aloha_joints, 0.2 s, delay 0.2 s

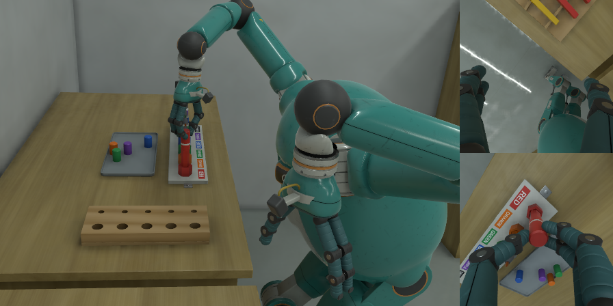R joints -9 137 59 123 123 -76 20, 384 -190 140, 4 2 -100, 72 70 4, 14, tips 0 -16 144, 12 15 146, -12 15 146. L joints 112 147 -61 119 -59 106 -49, 238 498 215, 0 0 -100, 57 -82 0, 126, tips 0 75 145, 12 -74 147, -12 -74 147. Torso joints 342. Base. Camera 434 1098 653, -12 -91 -40, -99 11 5
[1.947, 2.557, -1.072, 2.081, -1.022, 1.853, -0.853, 1.00, 0.000, 0.075, 0.145, 0.012, -0.074, 0.147, -0.012, -0.074, 0.147, -0.152, 2.383, 1.033, 2.149, 2.152, -1.324, 0.353, 0.11, 0.000, -0.016, 0.144, 0.012, 0.015, 0.146, -0.012, 0.015, 0.146, 0.342, 0.000, 0.000, 0.000]

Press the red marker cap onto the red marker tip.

[1.945, 2.553, -1.067, 2.079, -1.021, 1.855, -0.850, 1.00, 0.000, 0.075, 0.145, 0.012, -0.074, 0.147, -0.012, -0.074, 0.147, -0.170, 2.387, 1.017, 2.159, 2.136, -1.303, 0.354, 0.00, 0.000, 0.006, 0.134, 0.012, -0.002, 0.139, -0.012, -0.003, 0.139, 0.341, 0.000, 0.000, 0.000]
